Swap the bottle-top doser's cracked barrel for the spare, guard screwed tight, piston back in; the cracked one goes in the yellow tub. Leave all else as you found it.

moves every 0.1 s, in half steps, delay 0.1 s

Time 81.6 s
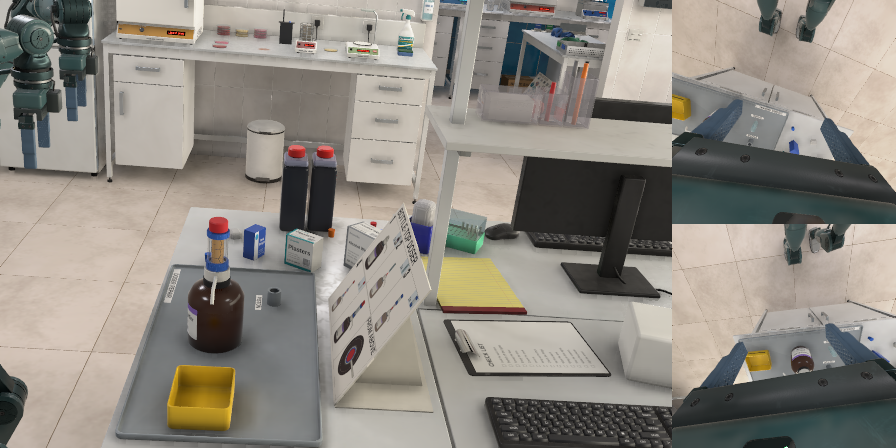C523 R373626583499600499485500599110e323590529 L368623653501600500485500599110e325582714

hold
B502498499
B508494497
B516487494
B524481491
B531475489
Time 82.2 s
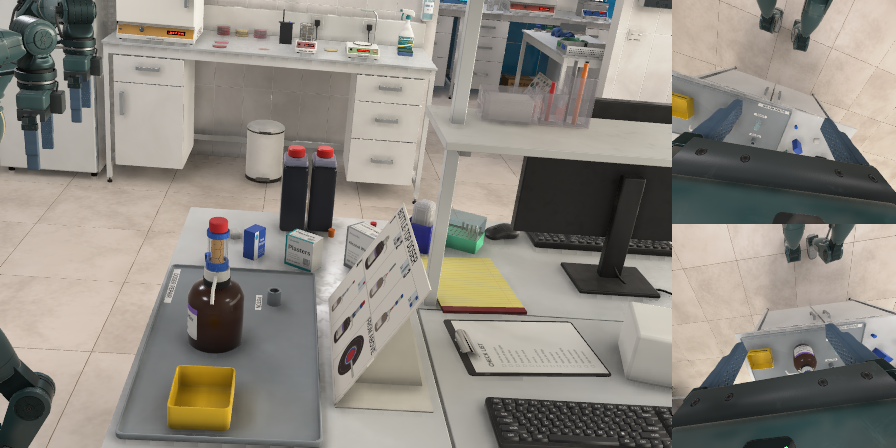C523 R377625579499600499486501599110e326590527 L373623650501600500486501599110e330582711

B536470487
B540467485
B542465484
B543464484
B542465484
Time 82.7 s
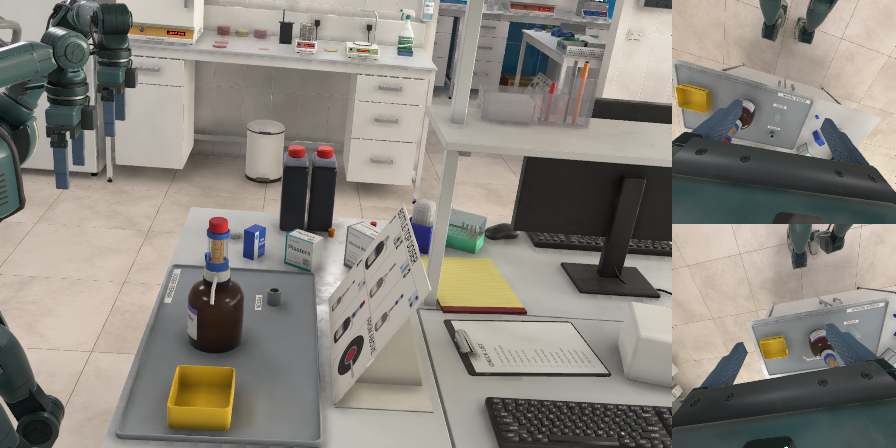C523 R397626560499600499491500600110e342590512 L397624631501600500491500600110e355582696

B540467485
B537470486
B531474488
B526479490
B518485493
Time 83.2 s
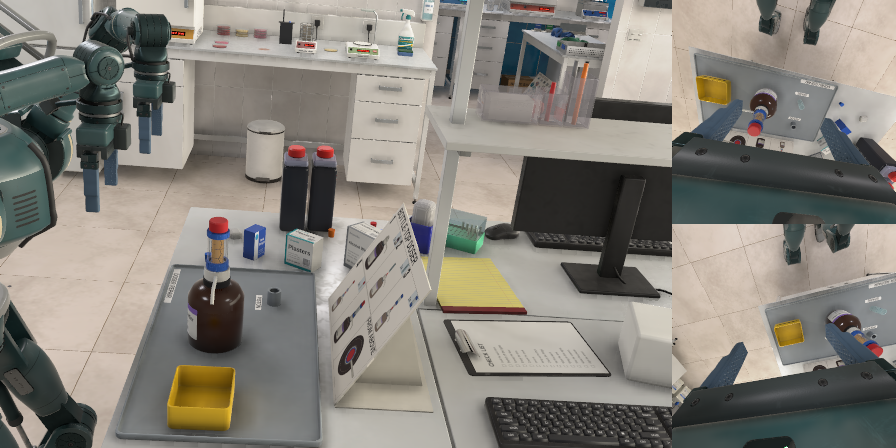C523 R416626539499600500497500600110e360590492 L420624610500600500497500600110e385582675

B511492496
hold
hold
hold
hold
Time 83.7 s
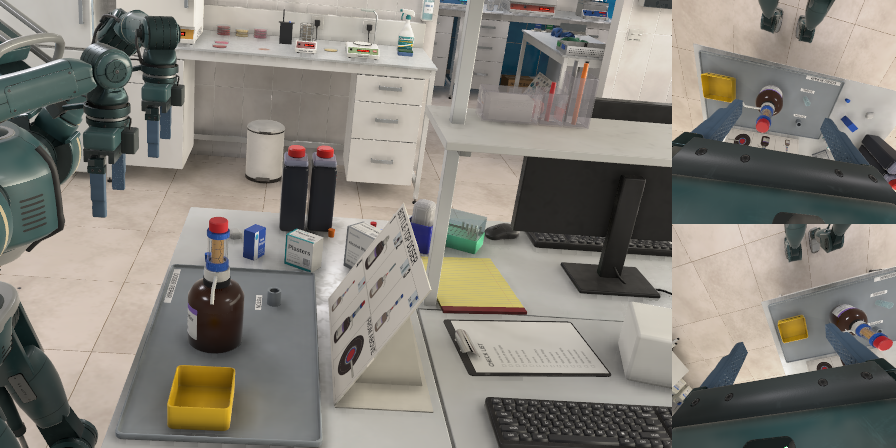C523 R418626537499600500497500600110e363590490 L422623608501600500497500600110e388582673

hold
hold
hold
E501500
E514506
E540516
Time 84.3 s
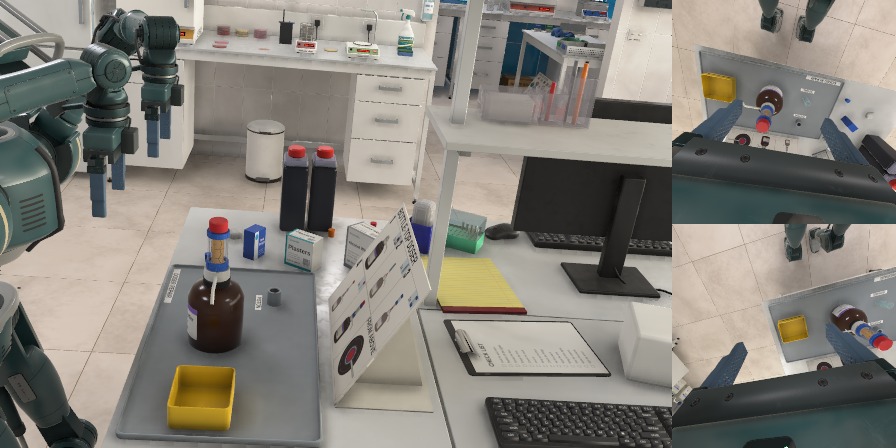C523 R418626537499600500497500600110e362590490 L422623608501600500497500600110e388582673

E567528
E581533
E572530
hold
hold
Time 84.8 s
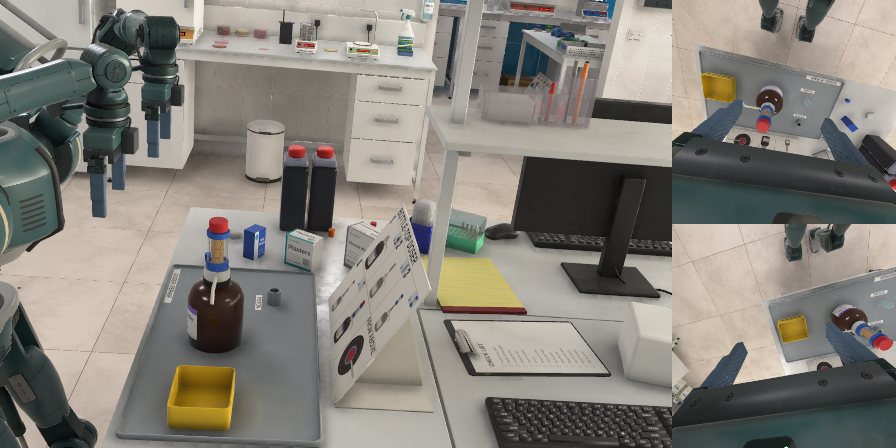C523 R418626537499600500497500600110e362590490 L422624608501600500497500600110e388582673

hold
hold
hold
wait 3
Re484484514
Re469470527
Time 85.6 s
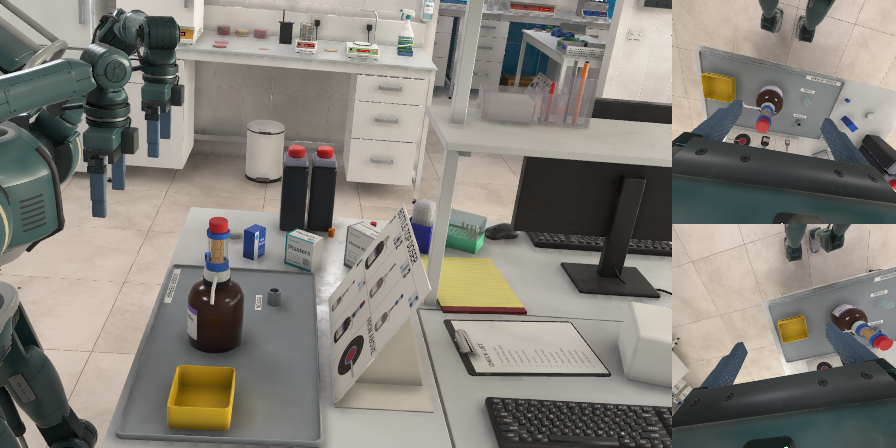C523 R418626537499600500497500600110e362590490 L422624608501600500497500600110e388582673

Re465466535
Re467466537
Re471470539
R496506496502500500460 L504504498500500500460
R484520486510504500460e483524466 L516516496500500500460
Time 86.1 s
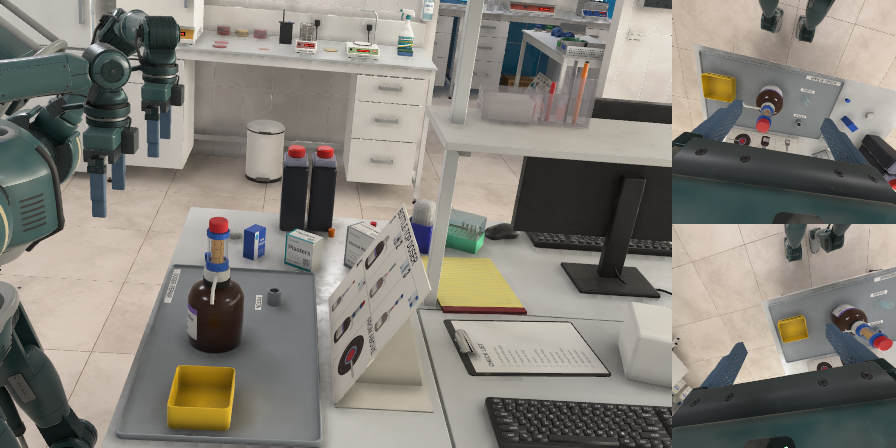C523 R418626537499600500498500600110e354581499 L422624608501600500497500600110e388582673

R473538469518510498460e484564418 L532530493500500500460
R465552457526514499460e474594397 L548546487500500500460
R461560453532516499500 L560556485500500500464
R465558457534516499500 L568564485
R471552465532514501500 L568564487
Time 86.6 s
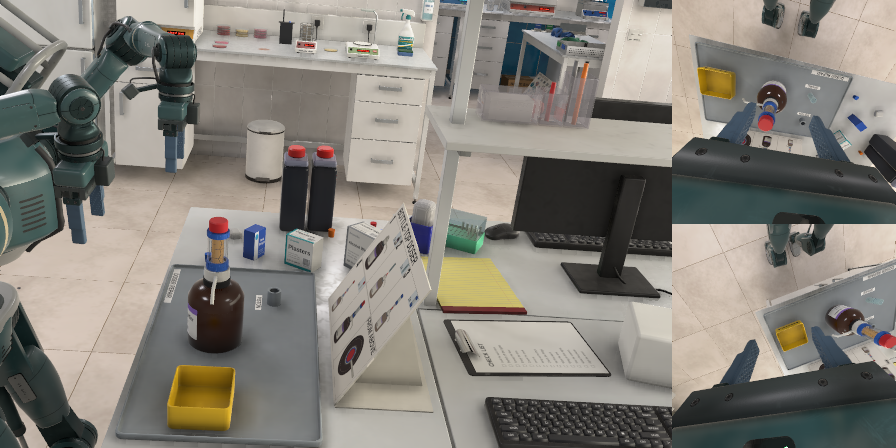C523 R411636528501598519507481598070e348600480 L432633605500600500497500600071e394587670

R482540478524510501500 L554550489
R490528484516508500500 L538534493e518514480
R492520490512506500500 L530526497
R492520492514506500500e476528495 L528528495
R496524488518508500500e436488509 L530530493
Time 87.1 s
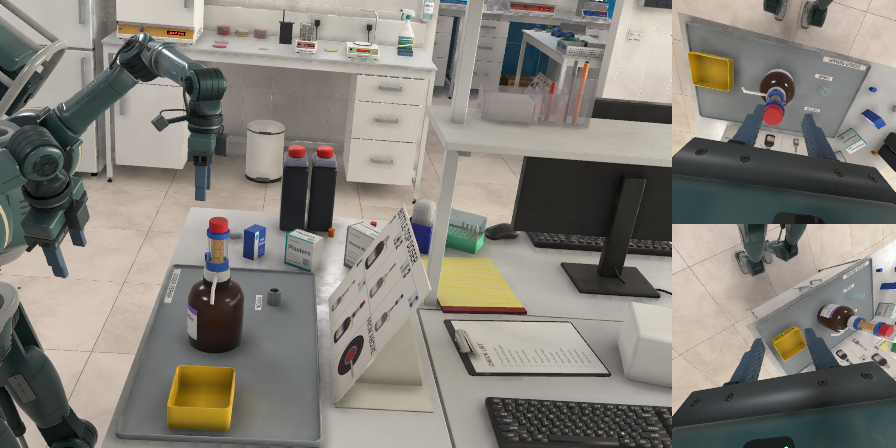C523 R406647523504591540516459590057e344630466 L446646603500600500497500600053e404594664

R496528484524512501500e424486512 L532532495
R500532484530514501500e436502511 L530528495502500500500
R508530488532516499500 L524520495
R518532492524518501500 L514512496
R530534495504518504500
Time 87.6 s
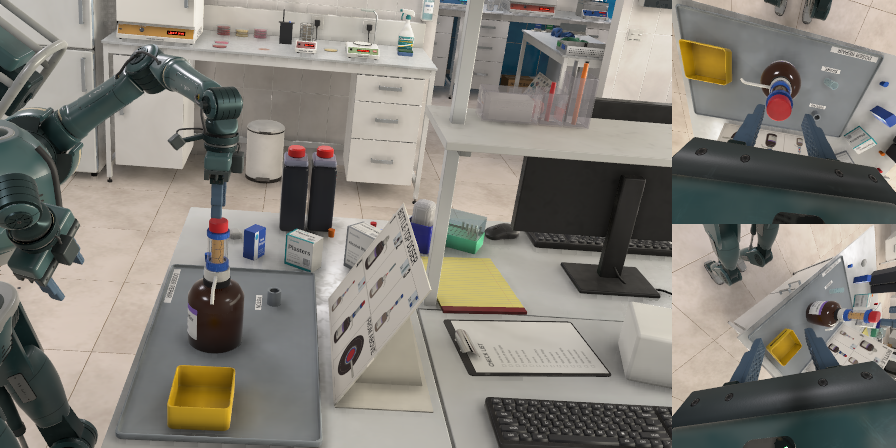C523 R407654519512578561526438574057e329629469 L454653601500600500497499600053e408598660

R546534501486516510500
R564528511476516513500 L500500500
R572520518474514511500
R566510519480512508500
R558504519484512506500e646618511
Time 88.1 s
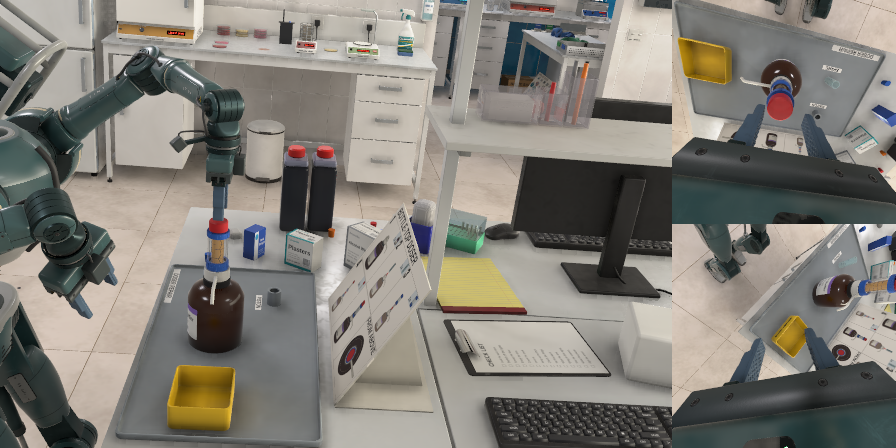C523 R419661521512587548540451577057e348636465 L454653601500600500497500600053e408598660

R556500521486510506500e637588531 L500500500
R567498531484510508500e637544547
R585494542480510510500e633502555
R595488550478510508500e619470558
R595486550478510508500e601452560
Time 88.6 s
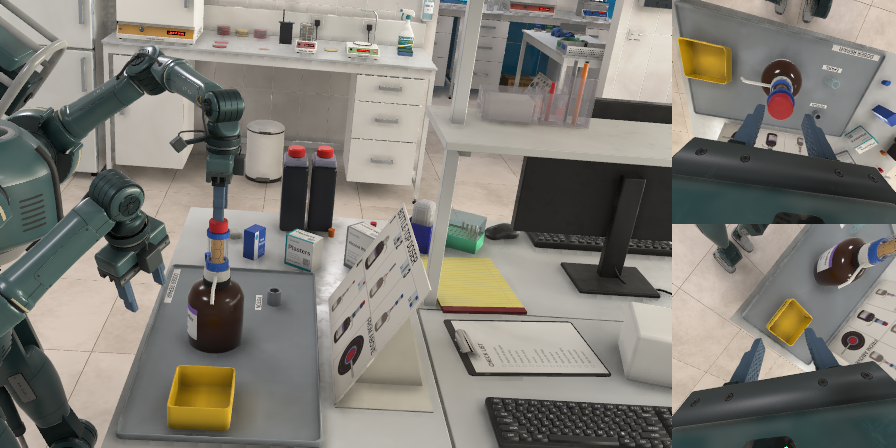C523 R438661528509594533551467579057e385655474 L454653601500600500497500600053e408598660

R593486548480510508500e589442564
R593486548480510508500e577432570 Le502500500
R595488548482510506500e568426577
R595488546482510506500e560424587
R585488542484508506500e550426591
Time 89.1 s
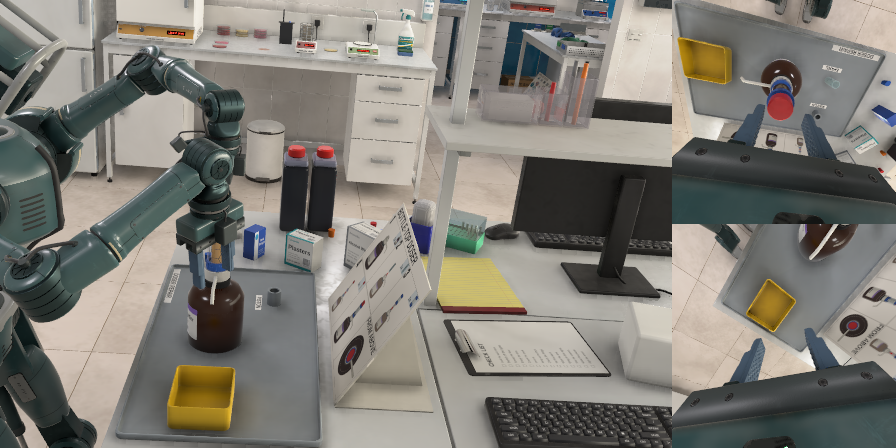C523 R463657541504599513560487579057e409638493 L454653601500600500497500600053e408598660

R575490538486508504500e538436591
R557492527490506504500e526452579
R538496517494504502500e517470556
R522500508496502500500e509488532
hold
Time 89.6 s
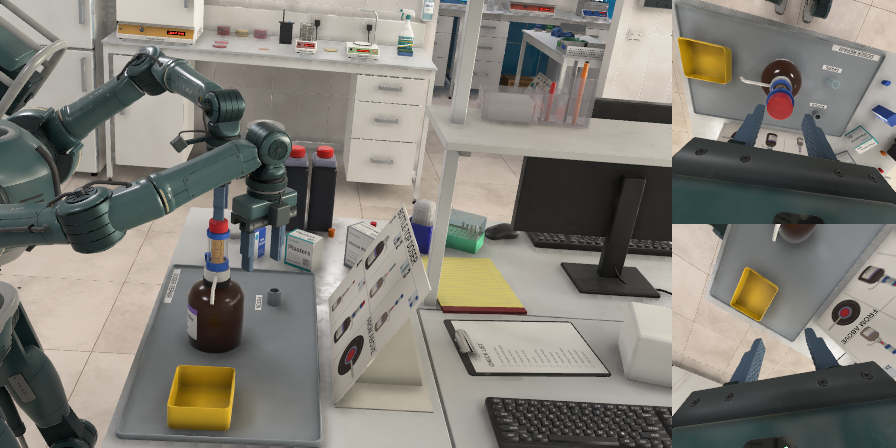C523 R481654550499600501566500575057e418623515 L454653601500600500497500600053e408598660

R502502500
hold
hold
L498504496
L496508488
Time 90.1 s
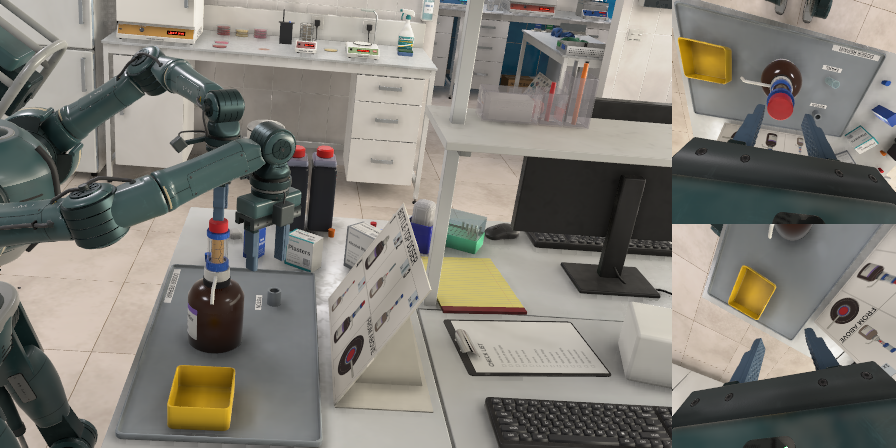C523 R482654550500600500566500575057e419623517 L454653601500600500497500600053e408598660

R500500500 L496512488
L498514494
L500518500
L500522502
L500522500
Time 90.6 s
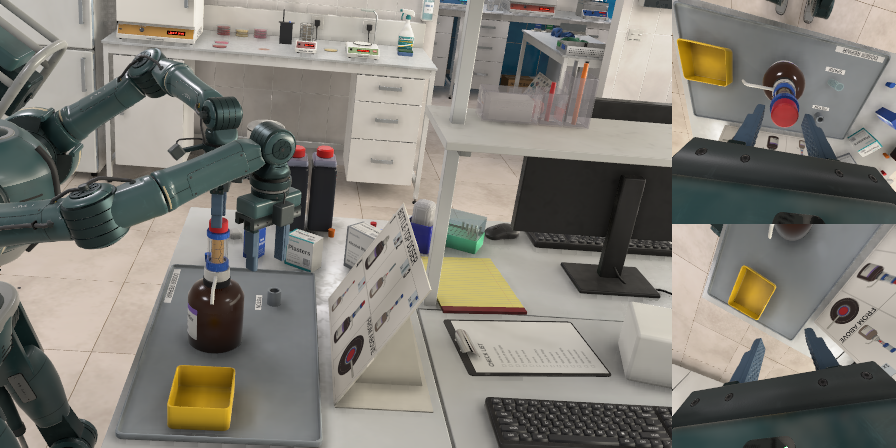C523 R482654550500600500566500575057e419623517 L454657600500600500497500600053e408599659

L500518500
L500512500
hold
hold
L500500500500500500481
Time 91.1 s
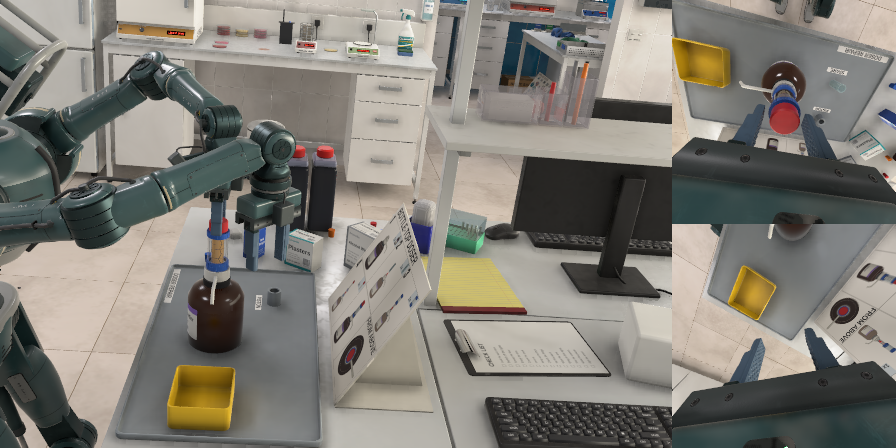C523 R482654550500600500566500575057e419623517 L454660599500600500497500600053e409601660

hold
hold
hold
L500498500
L500484500
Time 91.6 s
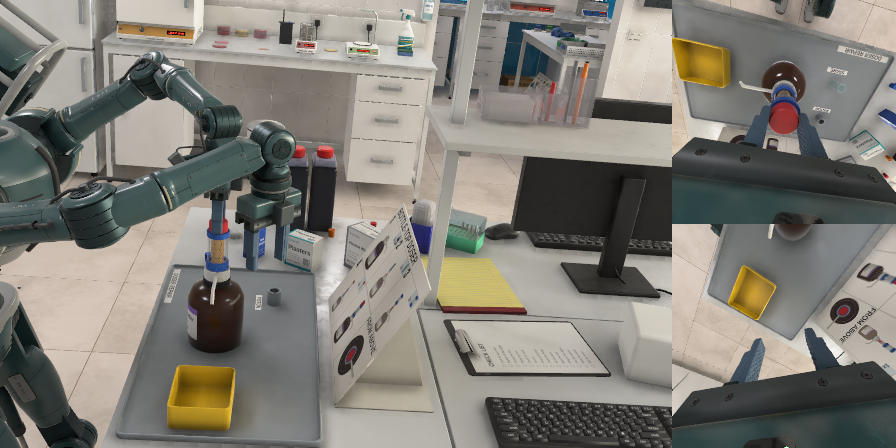C523 R482654550500600500566500575057e419623517 L454660600500600500497500600037e409601660

L500462500500500500496
R500500500500532500500 L498442500e486480492
R500500500500578500500 L500428498e480476486
R500500500502604500500 L500424498
R500500500502612498500 L500424500
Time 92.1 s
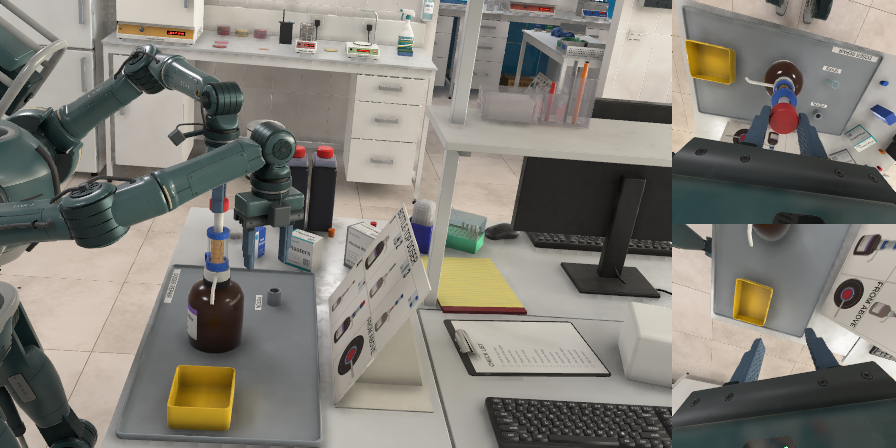C523 R482654550500600500593500537057e419623517 L454645599500600500497500600037e406596657

R500500500500612500500 L510440516
R500498500500614500500 L523460534498498500500
R500500502500612500500 L535486553498496500500
R500500500500612500500 L541504563500494500500
R502500498500612500500 L545514569502494500500
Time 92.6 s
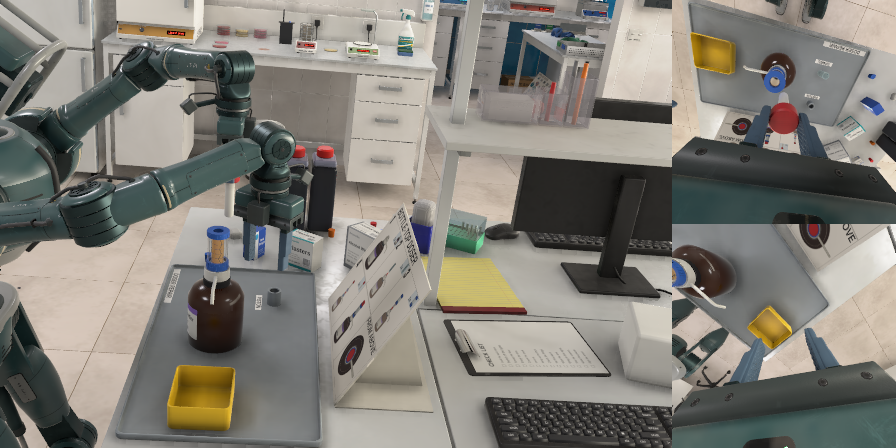C523 R482654550500600500579500438057e419622517 L460636610500600500494500600037e406597660

R502500500500612500500 L548520575500496500500e509514530
R500500502500614498500 L552526583500496500500
R498498502500612498500 L554530585500496500500
R492498512502588500500 L550542579500496500500
R483498530502556500500 L546554573502494498500
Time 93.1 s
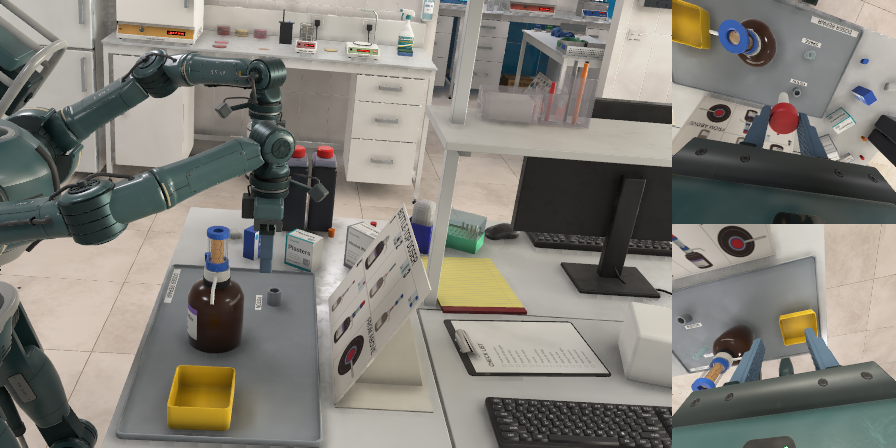C523 R482654550500600500499500400057e418621516 L472643629500600499491501600037e409601666

R471496551500538500500 L541570565
R461494569500534500500 L533582553500496500500
R454494583500532500500e500484518 L523592536500496500500
R452494589500532500500 L514598522500494500500e509532524
R448492593500534500500 L506602510e510530518
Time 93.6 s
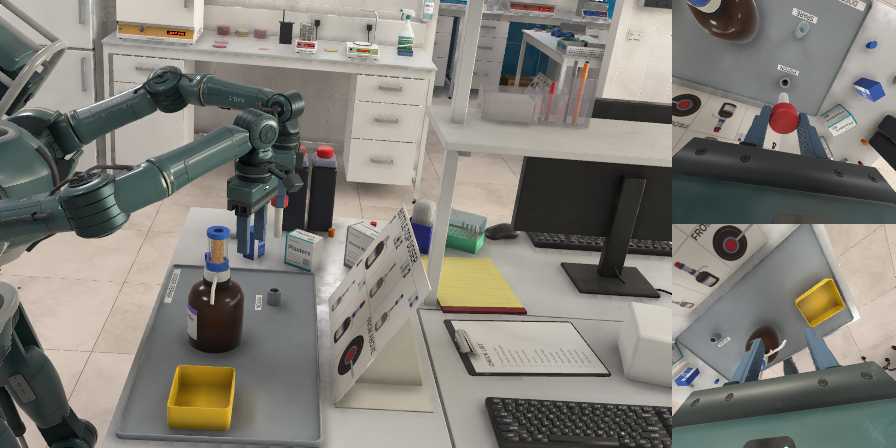C523 R472653567501600500464500407057e418619518 L481664643500600500487500599037e413611674

R446494593500534500500 L502600504500496498500
R448498591500532502500 L500590500500496498500
R450500589502532502500 L500574500500494500500
R454510579502534500500 L500554502
R463520565500534500500 L500538500500496500500
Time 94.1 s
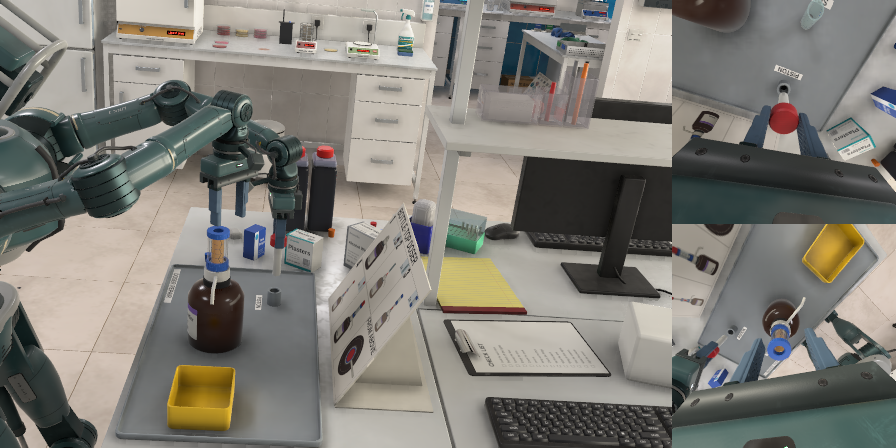C523 R458652591500600500438500422057e419615529 L482688644500600500482500598037e416620678

R475526543500532500500 L500520500
R488526522502532500500 L500508500
R496520506502524500500
L500498498
R500500500
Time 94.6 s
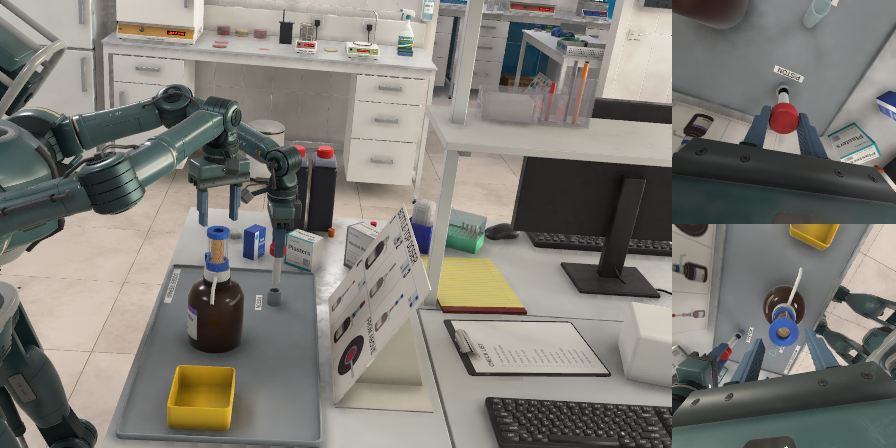C523 R454658599500600500420500441057e420616534 L482692644500600500481500598037e417623679

hold
hold
R500512502 L498510498
R498526504 L496520498
R498538504 L496526500
R500540502 L500524500
